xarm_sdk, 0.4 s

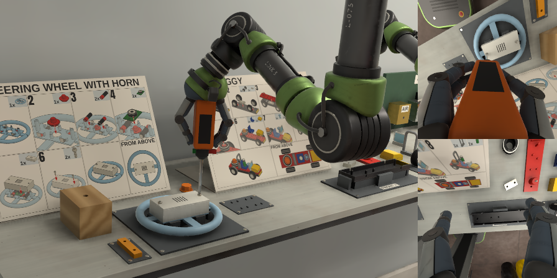R 618 -140 193, 14 5 -99, 30 -95 0, 126, tips 0 -75 146, 12 74 147, -12 74 147. L 399 351 183, 0 0 -100, 21 98 0, 35, tips 0 25 145, 12 -27 146, -12 -27 146. Base. Camera -691 721 524, 90 -32 -28, -31 -95 7
right.set_servo_cartesian([617.9, -140.4, 193.2, -179.9, -8.5, 17.6])
right.set_gripper_position(850)
right.move_thumb(0.0, -74.8, 145.6)
right.move_index(11.5, 73.6, 146.7)
right.move_middle(-11.5, 73.6, 146.7)
left.set_servo_cartesian([398.8, 351.2, 183.0, 179.8, 0.2, 167.9])
left.set_gripper_position(238)
left.move_thumb(0.0, 25.5, 144.5)
left.move_index(11.5, -27.3, 146.0)
left.move_middle(-11.5, -26.6, 145.7)
base.move(0.0, 0.0, 0.0)

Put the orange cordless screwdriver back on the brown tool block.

right.set_servo_cartesian([618.7, -139.6, 192.9, -179.9, -8.6, 17.6])
left.set_servo_cartesian([398.6, 350.9, 187.6, 180.0, 0.0, 174.1])
left.set_gripper_position(138)
left.move_thumb(0.0, -5.0, 131.0)
left.move_index(11.5, -1.6, 137.3)
left.move_middle(-11.5, -2.0, 137.2)
